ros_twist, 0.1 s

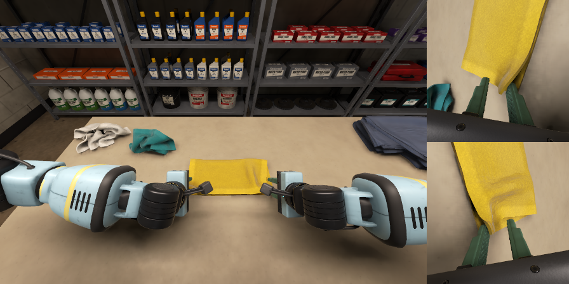R 455 -191 856, 64 13 -76, 77 0 64, 28. L 458 81 858, 64 -13 -76, -77 0 -64, 28. Base. Head 0 46. Camera 183 0 1339, 70 0 -72, 0 -100 0

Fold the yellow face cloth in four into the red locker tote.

right_twist: {linear: {x: -0.010, y: -0.060, z: 0.001}, angular: {x: 0.00, y: 0.09, z: 0.00}}
right_gripper: {position: 0.028}
left_twist: {linear: {x: -0.011, y: 0.050, z: 0.001}, angular: {x: 0.00, y: 0.00, z: 0.00}}
left_gripper: {position: 0.028}
cmd_vel: {linear: {x: 0.000, y: 0.000}, angular: {z: 0.00}}
head: {pan: 0.00, tilt: 0.00}
